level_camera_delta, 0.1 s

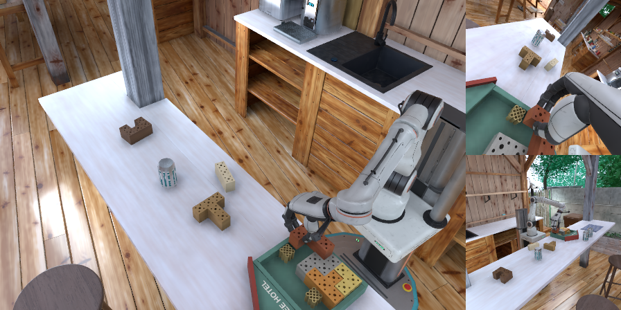R 223 1014 721, 2 100 3, -59 -2 80, 33, tips 21 40 176, 33 94 177, 9 94 178, -15 61 79, -31 59 72. Base. Camera 1133, 1 69 73, 100 -1 0

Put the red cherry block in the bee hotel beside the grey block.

R500511500500500500485t502530491i498485496m500485495r500500500l501500500 B500500500
